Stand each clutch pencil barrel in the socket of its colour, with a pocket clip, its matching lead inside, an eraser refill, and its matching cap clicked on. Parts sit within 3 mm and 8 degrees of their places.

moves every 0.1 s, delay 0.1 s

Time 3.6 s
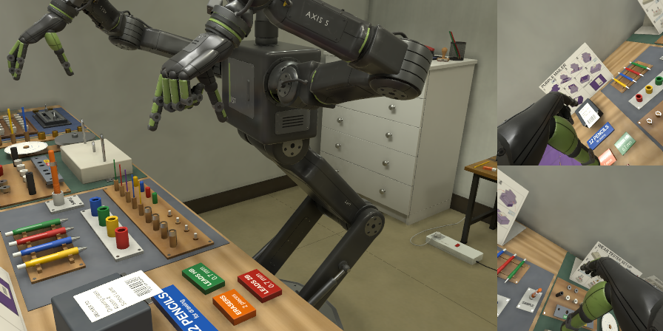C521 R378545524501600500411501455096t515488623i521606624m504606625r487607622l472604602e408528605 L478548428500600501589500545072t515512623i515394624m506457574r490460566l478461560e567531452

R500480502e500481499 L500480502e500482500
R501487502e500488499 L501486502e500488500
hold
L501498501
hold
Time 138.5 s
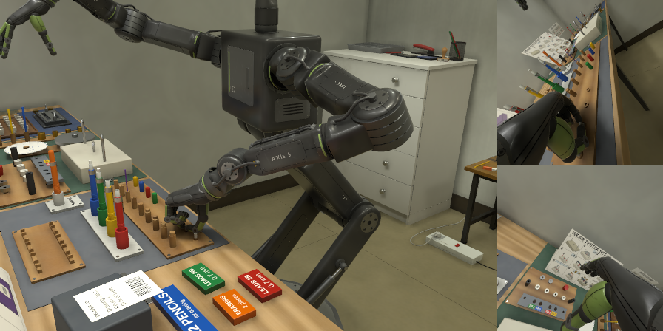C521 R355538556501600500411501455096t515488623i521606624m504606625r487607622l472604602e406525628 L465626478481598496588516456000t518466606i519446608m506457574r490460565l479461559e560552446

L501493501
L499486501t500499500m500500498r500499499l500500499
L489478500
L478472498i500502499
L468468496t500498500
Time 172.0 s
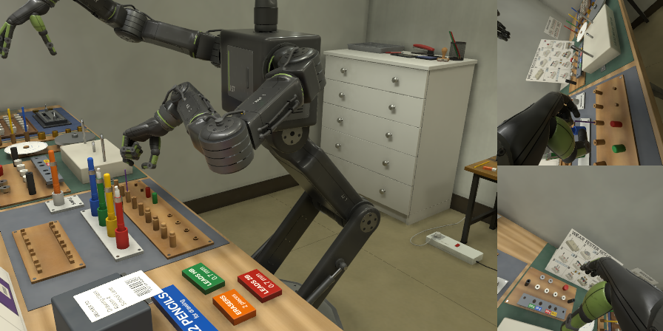C521 R355538557501600500411501455096t515488623i521606624m504606625r487607622l472604602e406525629 L431606520478589461592506462013t518473607i518434608m506456574r490460566l478460558e491568457

L504529503l501500501
L502518500
L501508499
hold
hold
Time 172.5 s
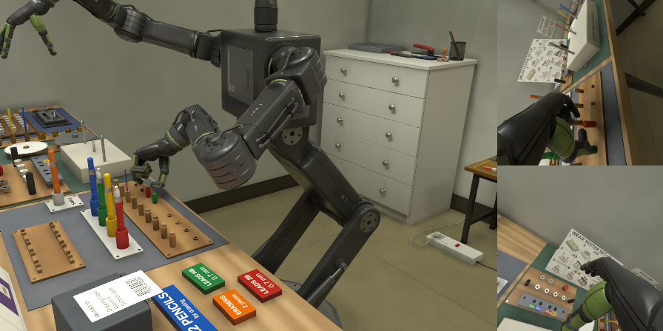C521 R355538557501600500411501455096t515488623i521606624m504606625r487607622l472604602e406525629 L434619523477588459592506462013t518473607i518434608m506456574r490460566l479461560e492577460

hold
hold
hold
L500499499
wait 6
L502504500t500495500i500505500
L502508500
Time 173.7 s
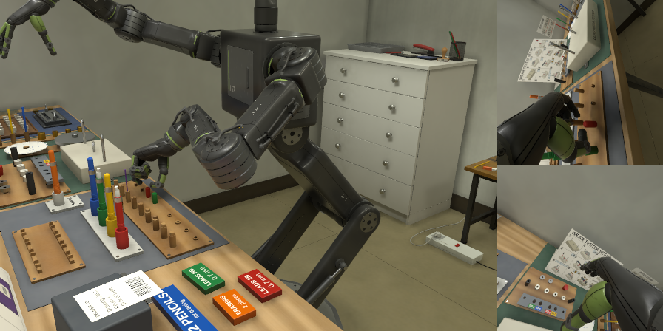C521 R355538557501600500411501455096t515488623i521606624m504606625r487607622l472604602e406525629 L433619523477588459592506462013t518473607i518434608m506456574r490460566l479461560e492577460

L501510500i501506500e501502500
L501509500t500498500i501506500
L501505500i501506500
Lt500498500i500506500
Lt500501499i500501499
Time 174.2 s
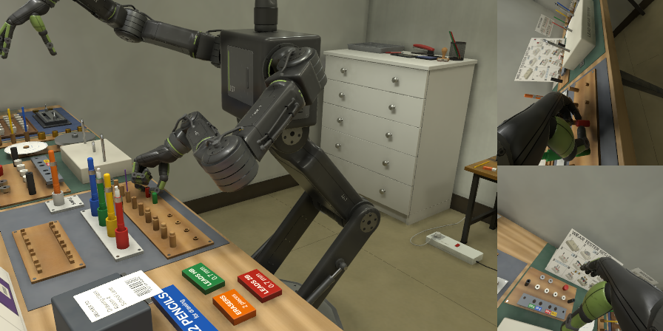C521 R355538557501600500411501455096t515488623i521606624m504606625r487607622l472604602e406525629 L434624523477588459592506462003t518467607i519442609m506456574r490460566l479461560e493578460

Lt500499499i500502498m500500498r500500498l500500498
Lm500500497r500500497
Lt501497499i501503499m500500497r500500497l500500497
L501493500m500500497r500500497
L501485500r500499498l500500498
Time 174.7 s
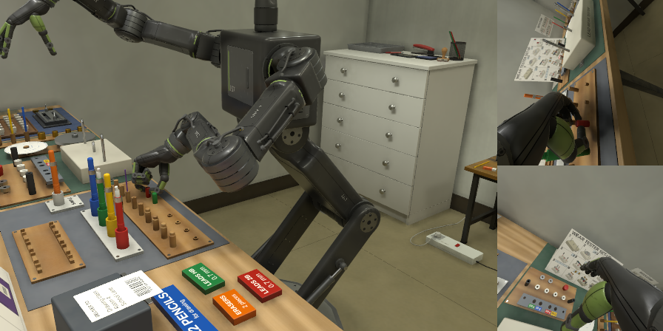C521 R355538557501600500411501455096t515488623i521606624m504606625r487607622l472604602e406525629 L434624523477588459592506462002t517467606i519443608m506456571r490460563l479460557e493578460

L501471499t500499499i500503499m500500498r500499498
L501460496
L501459483e504473485
L501462468e519469476
L501469456e535471471
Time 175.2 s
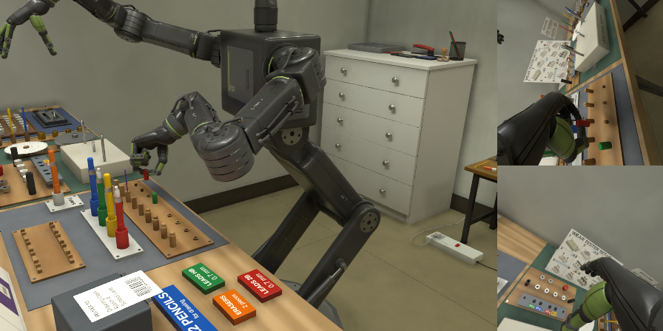C521 R355538557501600500411501455096t515488623i521606624m504606625r487607622l472604602e406525629 L434609519477588459592506462002t518467606i519443608m506456568r490459561l478460555e492570457

L501476451e543475473
L501479449e547476476
L501481449e547479481
L500481449e546480485
L500481449
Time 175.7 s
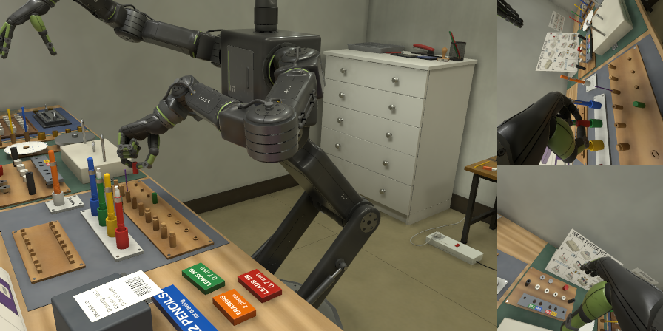C521 R355538557501600500411501455096t515488623i521606624m504606625r487607622l472604602e406525629 L434596493477588459592506462002t518467606i518443608m506456568r490459561l478460555e515556444

L500480449
L501482450
L500484453
L500489460
L500499474
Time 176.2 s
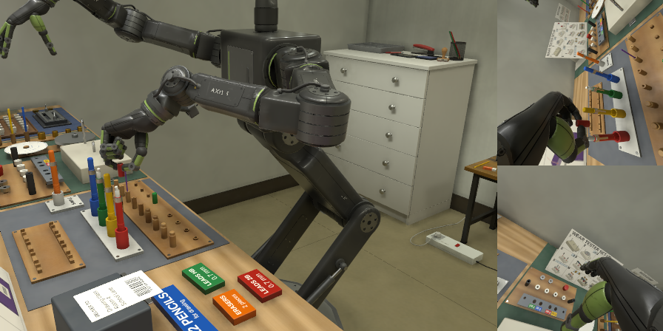C521 R355538556501600500411501455096t515488623i521606624m504606625r487607622l472604602e406525629 L434586466477588459592506462002t518467606i518443608m506456568r490459561l478460555e534549441

L501507489
L501507498
hold
hold
hold
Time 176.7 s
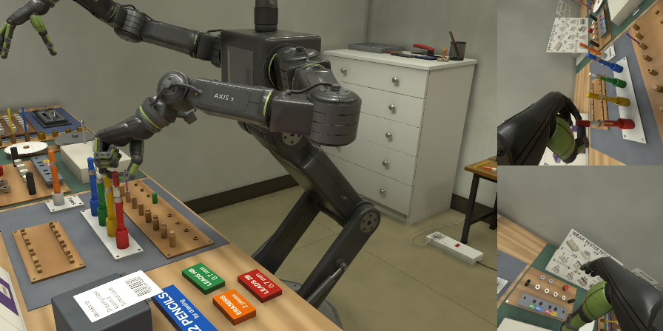C521 R355538556501600500411501455096t515488623i521606624m504606625r487607622l472604602e406525629 L434588459477588459593506463002t518467606i518443608m506456568r490459561l478460555e538549441

hold
hold
L500499502
hold
L501499502
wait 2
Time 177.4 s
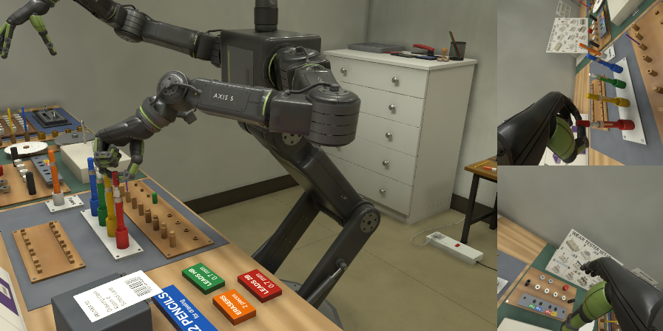C521 R355538556501600500411501455096t515488623i521606624m504606625r487607622l472604602e406525629 L434588459477588459592506462002t518467606i518443608m506456568r490459561l478460555e537549441

hold
hold
Lt499499500i501504498
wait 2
L500501500
L500504500
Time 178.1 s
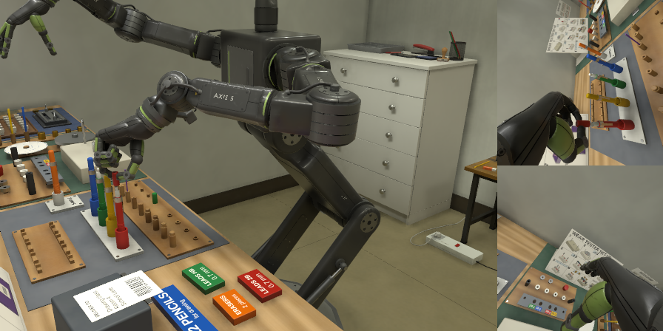C521 R355538556501600500411501455096t515488623i521606624m504606625r487607622l472604602e406525629 L434588459477588459593506463002t517467607i519443608m506456568r490459561l478460555e537549441

L501506501
L501507501
L501507501
L501507501
L501507501
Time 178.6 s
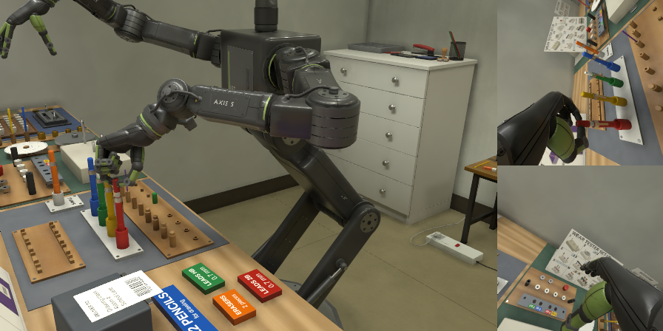C521 R355538556501600500411501455096t515488623i521606624m504606625r487607622l472604602e406525629 L434592459477588459593506463002t517467607i519443608m506456568r490459561l478460555e538550441

L501506501
hold
hold
hold
hold
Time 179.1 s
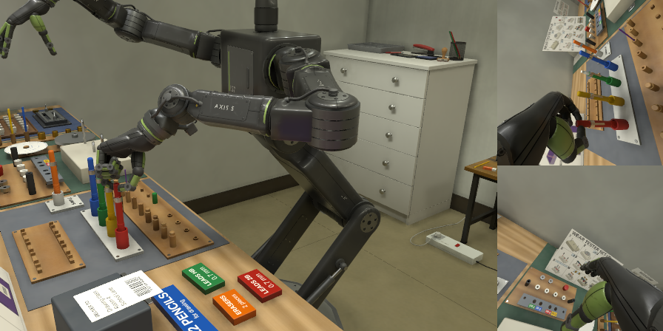C521 R355538556501600500411501455096t515488623i521606624m504606625r487607622l472604602e406525629 L434594459477588459592506462002t517467607i519443608m506456568r490459561l478460555e538551441

hold
Lt501499499i500503498
L500497500i500501500
L500493501t500501500i500499500
L501487502t499503500i500497500
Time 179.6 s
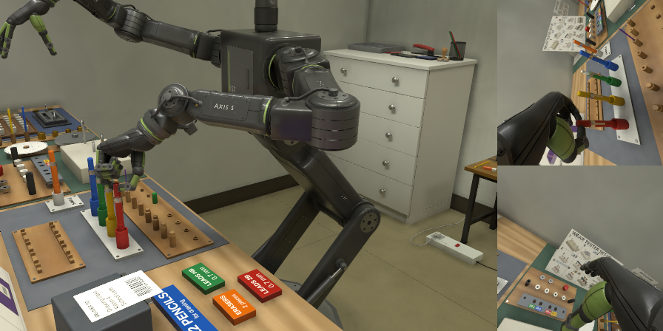C521 R355538556501600500411501455096t515488623i521606624m504606625r487607622l472604602e406525629 L434594459477588459593506463002t518467607i519443609m506456568r490459561l478460555e538551441

L502480507t499506501i500496499
L503476513501501500500t500508501i499491499m500500502r500500502l500500502
L503489524505503498500t500503500i499493500m500500504r500501503
L504508534509506495500i499496500m500500504e489499500
L505520541510507494500t500498499m500500503r500500502l500500502
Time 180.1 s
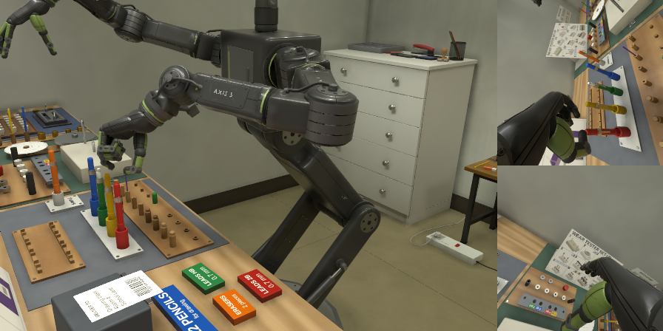C521 R355538556501600500411501455096t515488623i521606624m504606625r487607622l472604602e406525629 L435587467478591464591506460014t517474607i518434608m506456571r490460563l478460557e536549441

L505523544510506494500m500500502r500500502
L506524545511506494500
L506525544511506495500m500500501l501500501
L506525544510506495500r500500501
L506525544510506495500
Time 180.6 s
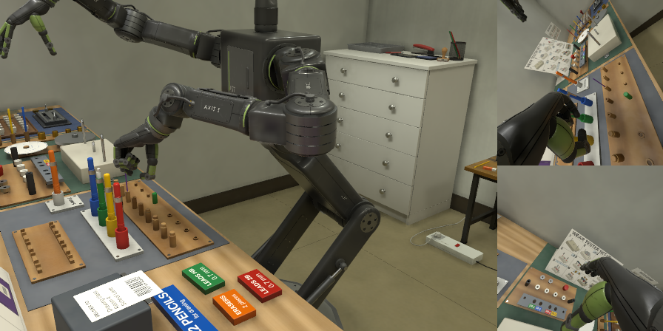C521 R355538556501600500411501455096t515488623i521606624m504606625r487607622l472604602e406525628 L437601491485598485587506451012t517472606i517434608m506457574r490460565l479461559e529553442

L506525545510506494500
L505524543510506495500
L504524535508505496500e483514506
L504524525506503497500
L503520514503502498500
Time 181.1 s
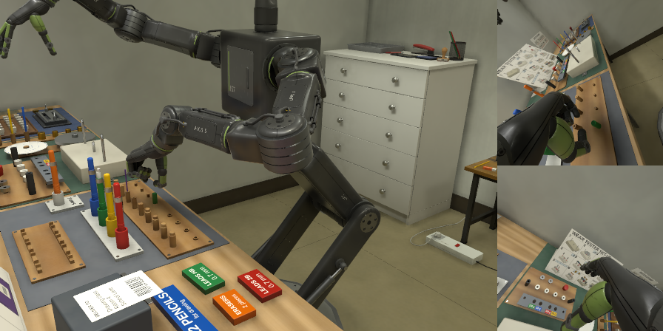C521 R355538557501600500411501455096t515488623i521606624m504606625r487607622l472604602e406525629 L440616514494600503582507443012t517472606i517434608m506457574r490460566l479461559e517563445

L502514505
L501507501
hold
hold
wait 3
L500499499
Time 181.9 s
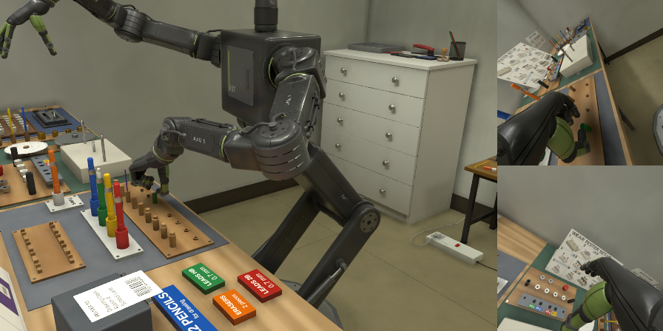C521 R355538557501600500411501455096t515488623i521606624m504606625r487607622l472604602e406525629 L440620515495600504581507442012t517472606i517434608m506457574r490460566l479461559e517566446

hold
hold
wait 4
L501504500t500495500i500505500
L501508500
L501510501i501505500
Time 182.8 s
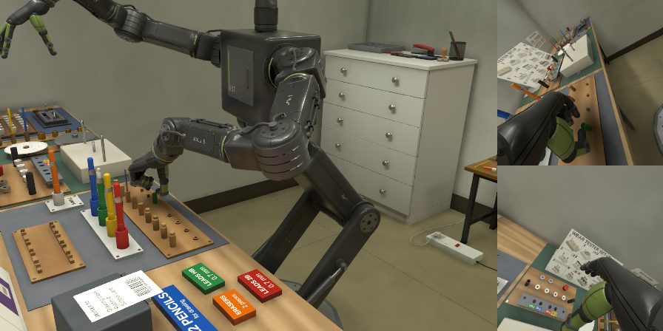C521 R355538557501600500411501455096t515488623i521606624m504606625r487607622l472604602e406525629 L440621515495600504581507442011t517471606i517435608m506457574r490460566l479461559e517566446

L500510501i501505500
Li501505500
L501501500t500498500i500505500
Lt500502500i500505500
Lt501499499i500502499m500500499r500500499
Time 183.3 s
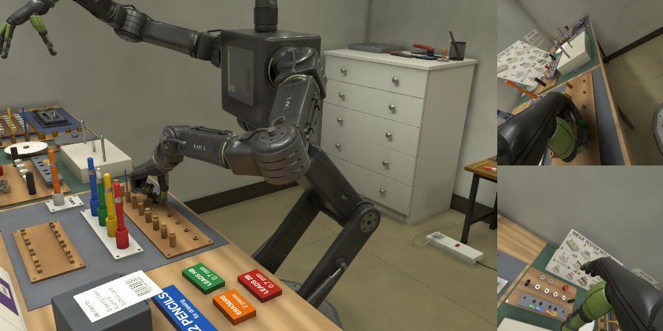C521 R355538557501600500411501455096t515488623i521606624m504606625r487607622l472604602e406525629 L440625515495600504581507442003t517467607i519442608m506457574r490460566l479461559e517568446

Lm500500497r500500497l500500498
L501498500t501495498i501502498
L501493500t500497499m500500497r500500497l500500497
L501486500m500500497
L500474501i500503499r500499498l500499498
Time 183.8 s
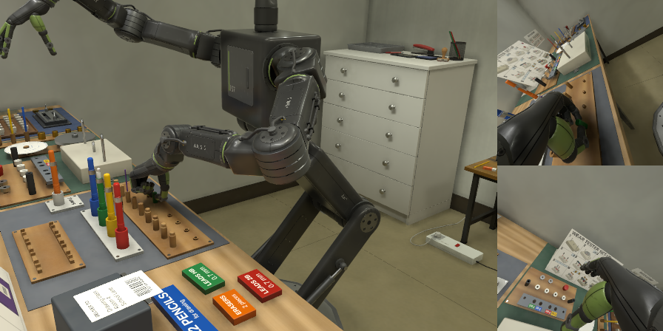C521 R355538557501600500411501455096t515488623i521606624m504606625r487607622l472604602e406525629 L440624515495600504581507442002t518467606i519443608m506456571r490460563l479460557e517567446

L499462499
L493457490
L485458480
L478464471
L474470467
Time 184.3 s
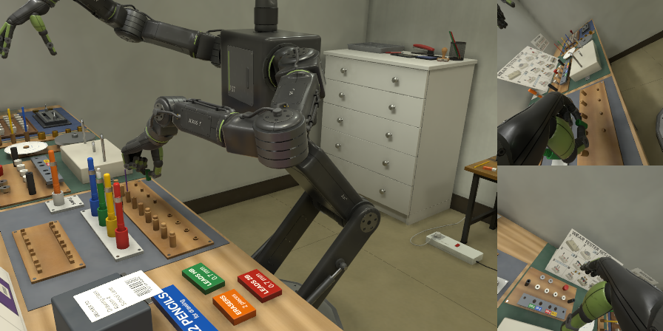C521 R355538557501600500411501455096t515488623i521606624m504606625r487607622l472604602e406525629 L437605510494600504581507442002t518466606i518443608m506456569r490459561l479459555e516559444

L472473465
L472475465e490489501
L474477467e488490502
L478480472e490493502
L485488480e492497502
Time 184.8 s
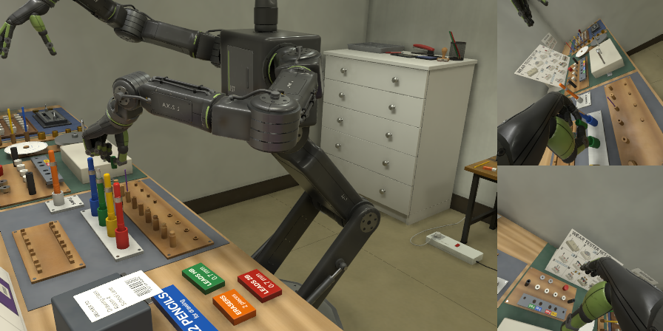C521 R355538556501600500411501455096t515488623i521606624m504606625r487607622l472604602e406524629 L422591491495600504581507442002t518466606i518443608m506456569r490459561l479459555e512552444

L492496489500500501500e496499501
L497500495
hold
hold
L501499501
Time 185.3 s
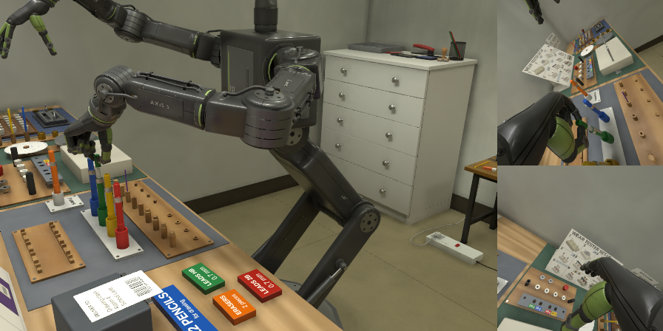C521 R355538557501600500411501455096t515488623i521606624m504606625r487607622l472604602e406525629 L417589485494600504581507442002t518466606i518443608m506456569r490459561l479459555e510551445

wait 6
L501501500
L500503500
L500503500
L500503501
L499502502
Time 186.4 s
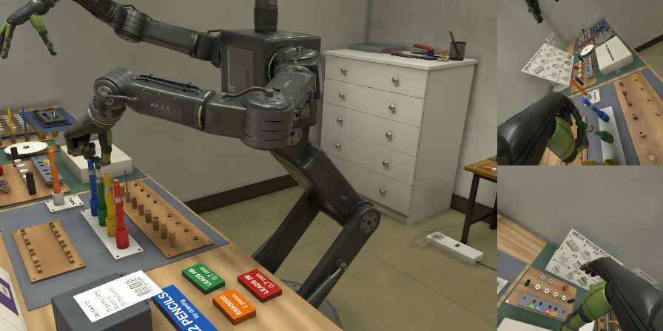C521 R355538557501600500411501455096t515488623i521606624m504606625r487607622l472604602e406525629 L417590485494600504581507442002t518466606i518443608m506456569r490459561l479459555e510552445

L499501502
L499500501
L500500501
L502500500
L503501500
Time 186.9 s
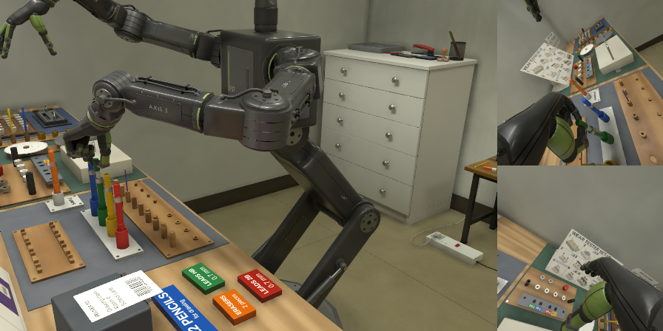C521 R355538557501600500411501455096t515488623i521606624m504606625r487607622l472604602e406525629 L416591485494600504581507442002t518466606i518443608m506456569r490459561l479459555e509552445

L503503500
L502506500
L501508500
L501508500
hold
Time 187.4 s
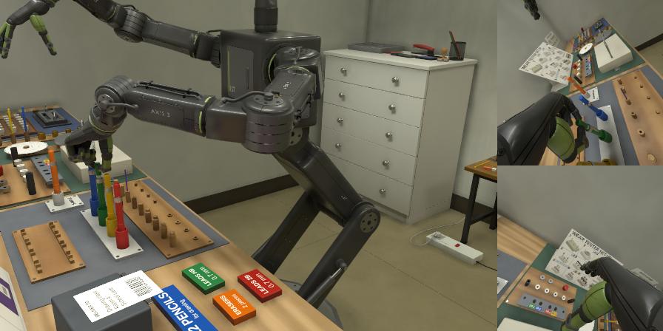C521 R355538557501600500411501455096t515488623i521606624m504606625r487607622l472604602e406525629 L417594485494600504581507442002t518466606i518443608m506456569r490459561l479459555e510553445

L501500501
hold
hold
hold
hold
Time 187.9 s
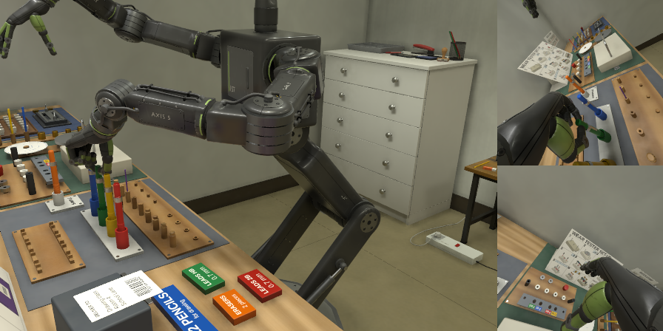C521 R355538557501600500411501455096t515488623i521606624m504606625r487607622l472604602e406525629 L417595485494600504581507442002t518466606i518443608m506456569r490459561l479459555e510554445

Lt499499499i500502499
L501497500t500500501i500501500
L501493500t500502500i500498500
L501489500t501505501i500496500
L501486501500504500500t500506500i499492499m500500501r500500501l500500501
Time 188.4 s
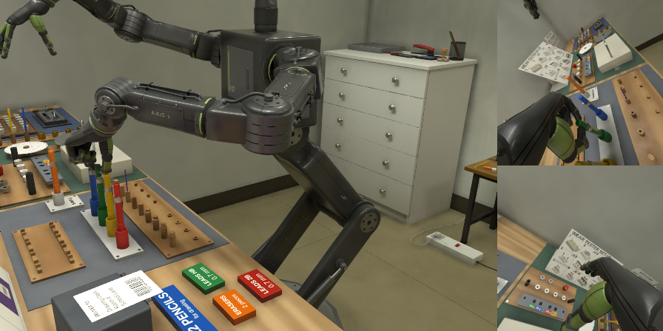C521 R355538556501600500411501455096t515488623i521606624m504606625r487607622l472604602e406525629 L417593485494600504581507442005t518469607i518441608m506456569r490459561l479459555e510553445

L501485501500507500500t500504499m500500503r500500502l500501502
L500490501500506500500t500500499m500500504r500501503l500501503
L500497501500504500500i500499500m500500504r500501503
L501500501i500501500
Li500501500r499500502l500500501
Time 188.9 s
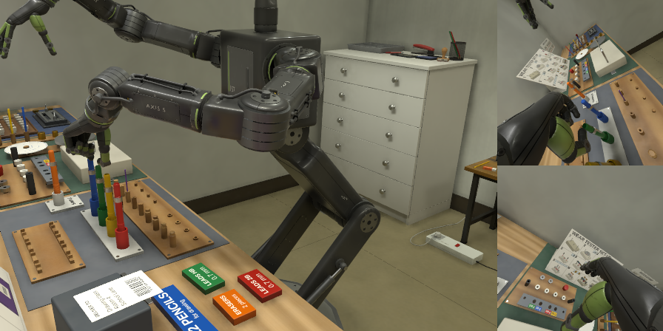C521 R355538557501600500411501455096t515488623i521606624m504606625r487607622l472604602e406525629 L417589485494600505576507436011t518472606i517434608m506457573r491460565l478460558e508552445

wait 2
Lm500500501
L500498501t500495500i501505500
L498496505
L494495512i501505500
L486496523i500505500
L480498530t500499500i500505500e473496511
